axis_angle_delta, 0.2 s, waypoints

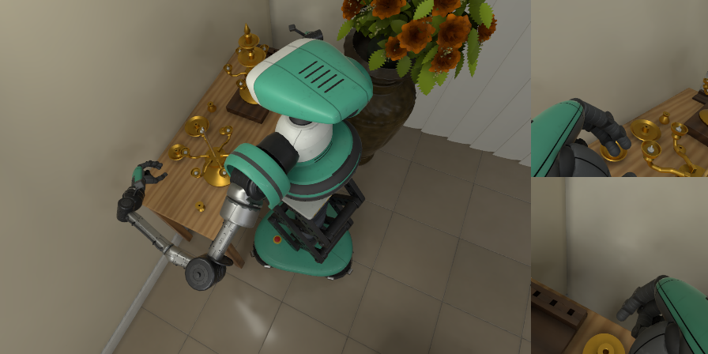R 471 -553 869, 36 13 -92, 35 -94 1, 31, tips 15 15 124, 15 78 126, 6 44 74, -10 40 66, -22 39 59. L 414 343 1000, -4 -75 -66, -97 20 -16, 24, tips 14 -27 124, 24 -66 125, 7 -66 125, -10 -40 66, -22 -40 60. Base. Camera -309 444 2022, 35 -28 -89, -75 -66 -9

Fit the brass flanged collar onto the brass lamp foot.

right position: -0.9 -2.4 -6.8; rotation: 0.08 0.06 -0.99 7.0; thumb: 0.0 0.0 0.0; index: 0.0 0.0 0.0; middle: -0.1 0.0 0.0; ring: 0.1 0.0 0.0; little: 0.0 -0.1 0.0
left position: 0.0 0.0 0.0; rotation: 0.48 0.15 -0.86 0.2; gripper: 2.5; thumb: 0.0 0.0 0.0; index: 0.0 -0.1 0.0; ring: 0.0 0.0 0.0; little: 0.0 0.0 0.0
base: 0.0 0.0 0.0
